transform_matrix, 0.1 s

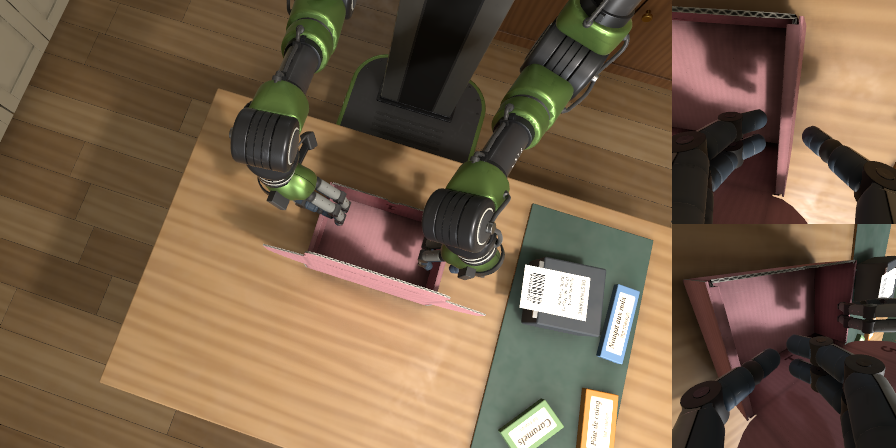R 526 -92 127, 8 67 -74, -1 74 67, 6, tips 0 -12 146, 12 11 146, -12 11 147. L 544 116 82, 9 -15 -98, 2 99 -15, 30, tips 0 24 145, 12 -23 146, -12 -23 147. Base. Camera 693 -31 933, -18 -6 -98, -31 95 0
right matrix: -0.996 -0.015 0.083 0.526 0.045 0.741 0.670 -0.092 -0.071 0.671 -0.738 0.127; gripper: 0.006; thumb: 0.000 -0.012 0.146; index: 0.012 0.011 0.146; middle: -0.012 0.011 0.147
left matrix: -0.996 0.019 0.089 0.544 0.005 0.988 -0.151 0.116 -0.091 -0.150 -0.984 0.082; gripper: 0.030; thumb: 0.000 0.024 0.145; index: 0.012 -0.023 0.146; middle: -0.012 -0.023 0.147
base: 0.000 0.000 0.000

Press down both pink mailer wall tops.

right matrix: -0.996 -0.014 0.083 0.526 0.045 0.742 0.669 -0.092 -0.071 0.671 -0.738 0.127; thumb: 0.000 -0.012 0.145; middle: -0.012 0.011 0.146
left matrix: -0.996 0.026 0.088 0.543 0.007 0.978 -0.208 0.117 -0.092 -0.207 -0.974 0.105; index: 0.012 -0.022 0.146; middle: -0.012 -0.023 0.146
